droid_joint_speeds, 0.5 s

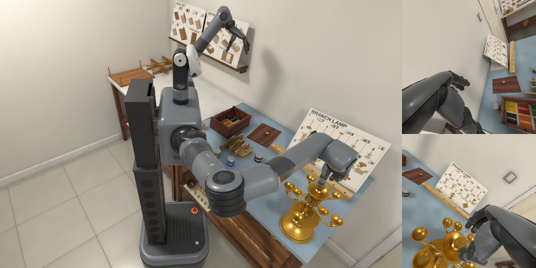R joints 97 101 -86 111 113 -55 -5, 567 -320 338, 0 0 -100, 83 56 0, 44, tips 17 17 123, 26 78 125, 6 77 124, -13 40 67. L joints 3 88 52 94 96 -108 -4, 399 549 496, 1 0 -100, -98 20 -1, 96, tips 17 13 122, 29 -106 123, 6 -107 125, -18 -107 121. Torso joints 635. Base. Camera 40 -809 966, 10 77 -63, 100 -9 5

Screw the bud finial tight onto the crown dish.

[0.12, 0.01, -0.28, 0.06, -0.04, 0.16, -0.01, 0.55, 0.000, 0.000, 0.000, 0.000, 0.000, 0.000, 0.000, 0.000, 0.000, 0.000, 0.000, 0.000, 0.00, 0.00, 0.00, 0.00, 0.00, 0.00, 0.00, 0.00, 0.000, 0.000, 0.000, 0.000, 0.000, 0.000, 0.000, 0.000, 0.000, 0.000, 0.000, 0.000, -0.001, 0.000, 0.000, 0.000]
